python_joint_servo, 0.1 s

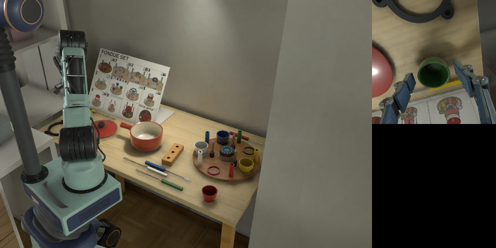R joints -54 48 14 81 -28 47 71, 352 531 47, 21 4 -98, -17 98 0, 77. Torso joints 275. Base. Camera -423 -888 997, 61 57 -56, 69 -72 1
arm.servo_j([-0.941, 0.836, 0.249, 1.417, -0.483, 0.829, 1.239])
arm.gripper.move(0.077)
torso.move(0.275)
base.move(0.000, 0.000, 0.000)

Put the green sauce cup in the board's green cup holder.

arm.servo_j([-0.941, 0.834, 0.250, 1.416, -0.482, 0.831, 1.239])
arm.gripper.move(0.046)
